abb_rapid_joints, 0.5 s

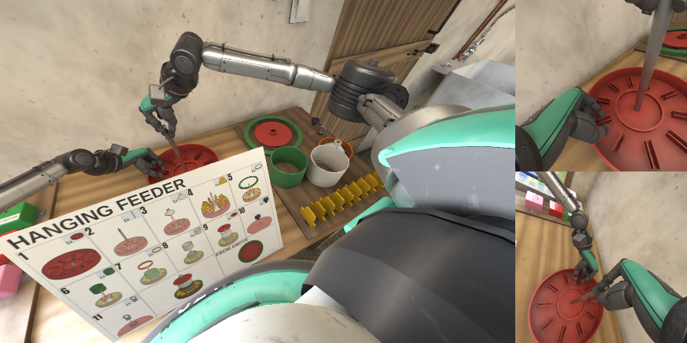R joints 81 39 -75 99 75 -60 10, 522 -32 198, 2 2 -100, 65 76 3, 0, tips 14 40 124, 23 46 124, 6 63 125, -10 40 62, -21 39 56. L joints 73 34 -92 72 101 -34 6, 568 46 28, -22 -36 -91, -87 48 2, 5, tips 15 -32 124, 15 -62 125, 6 -43 74, -10 -40 66, -22 -39 60. Torso joints 320. Base. Head -31 50. Camera 88 -40 518, 50 -33 -80, -52 -85 3
T_ROB_R: MoveAbsJ [80.5,39.5,-74.9,99.4,75.1,-60.2,10.1], vmax, fine, tool0;
T_ROB_R: g_MoveTo 0.0;
T_ROB_R: Set_thumb [13.5,40.4,123.7];
T_ROB_R: Set_index [23.1,45.8,124.1];
T_ROB_R: Set_middle [5.9,63.4,124.7];
T_ROB_R: Set_ring [-9.6,40.2,62.3];
T_ROB_R: Set_little [-20.6,39.4,56.2];
T_ROB_L: MoveAbsJ [73.3,33.8,-92.0,72.1,100.5,-33.5,5.5], vmax, fine, tool0;
T_ROB_L: g_MoveTo 5.4;
T_ROB_L: Set_thumb [14.9,-32.1,124.3];
T_ROB_L: Set_index [15.3,-61.8,125.4];
T_ROB_L: Set_middle [6.3,-43.2,74.3];
T_ROB_L: Set_ring [-10.3,-40.3,66.1];
T_ROB_L: Set_little [-21.7,-39.0,59.8];
Set_torso [320.0];
Set_base [0.0,0.0,0.0];
Set_head [-31.4,50.3];

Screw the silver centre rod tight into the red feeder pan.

T_ROB_R: MoveAbsJ [81.6,27.3,-77.6,103.0,43.4,-92.5,79.3], vmax, fine, tool0;
T_ROB_R: Set_thumb [17.4,59.8,115.7];
T_ROB_R: Set_index [20.2,38.1,121.1];
T_ROB_R: Set_middle [5.5,54.0,121.2];
T_ROB_R: Set_ring [-9.6,40.1,58.0];
T_ROB_R: Set_little [-20.9,40.5,52.1];
T_ROB_L: MoveAbsJ [73.4,33.8,-92.0,72.1,100.5,-33.5,5.6], vmax, fine, tool0;
T_ROB_L: g_MoveTo 5.3;
T_ROB_L: Set_thumb [14.7,-32.2,124.4];
T_ROB_L: Set_index [15.2,-61.5,125.3];
T_ROB_L: Set_middle [6.3,-43.1,74.2];
T_ROB_L: Set_ring [-9.8,-40.3,65.9];
T_ROB_L: Set_little [-21.5,-39.0,59.9];
Set_base [0.1,0.1,0.0];
